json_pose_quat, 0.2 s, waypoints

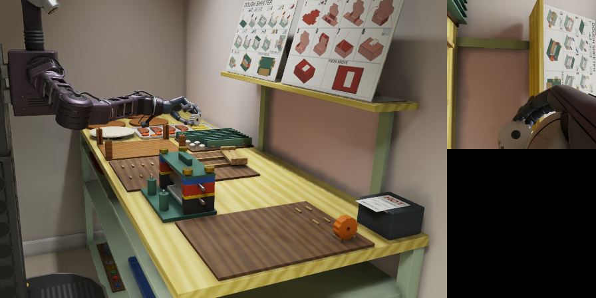R 523 -341 203, 67 -56 -50, 75 48 46, 31, tips 13 17 104, 20 60 105, 5 60 105, -9 36 47, -18 35 42. Base. Camera 18 -1678 486, 40 88 -26, 91 -41 3
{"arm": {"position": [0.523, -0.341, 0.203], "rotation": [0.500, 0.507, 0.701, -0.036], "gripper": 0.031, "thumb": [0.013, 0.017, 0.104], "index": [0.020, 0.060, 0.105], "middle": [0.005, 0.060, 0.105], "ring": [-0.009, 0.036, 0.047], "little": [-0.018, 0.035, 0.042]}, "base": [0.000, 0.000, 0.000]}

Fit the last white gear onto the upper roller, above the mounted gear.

{"arm": {"position": [0.464, -0.367, 0.158], "rotation": [0.512, 0.617, 0.597, -0.027], "gripper": 0.017, "thumb": [0.015, 0.040, 0.098], "index": [0.018, 0.048, 0.102], "middle": [0.005, 0.049, 0.101], "ring": [-0.008, 0.034, 0.047]}, "base": [0.000, -0.001, 0.000]}
